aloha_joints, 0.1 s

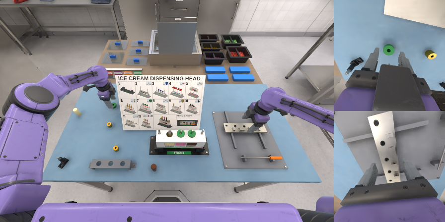R joints 96 72 63 95 -67 -80 -44, 484 -419 65, 0 0 -100, -100 1 0, 72. L joints 95 24 37 47 -28 -70 -63, 643 328 45, 1 0 -100, -100 0 -1, 56. Torso joints 813. Base. Head 0 55. Camera 123 0 693, 57 0 -82, 0 -100 0
[1.666, 0.419, 0.639, 0.818, -0.481, -1.215, -1.096, 0.60, 1.668, 1.250, 1.091, 1.658, -1.174, -1.398, -0.767, 0.76, 0.813, 0.000, 0.000, 0.000, 0.001, 0.958]

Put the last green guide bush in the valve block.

[1.613, 0.394, 0.649, 0.753, -0.470, -1.211, -1.119, 0.60, 1.667, 1.248, 1.091, 1.656, -1.173, -1.398, -0.767, 0.76, 0.813, 0.000, 0.000, 0.000, 0.001, 0.955]
